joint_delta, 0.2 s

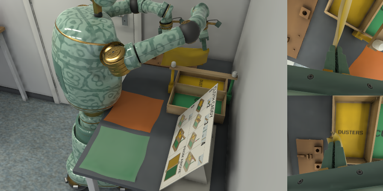R joints 121 17 -113 72 -109 93 -128, 631 -135 228, 22 -13 -97, -48 -88 0, 2. L joints 99 7 -76 97 127 -124 103, 455 -41 228, 11 -6 -99, -48 -88 0, 3. Torso joints 269. Base. Camera -223 -1090 971, 34 67 -66, 89 -45 0

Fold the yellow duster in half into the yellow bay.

R501501500502500500501503 L501501500502500500501502 B507498501
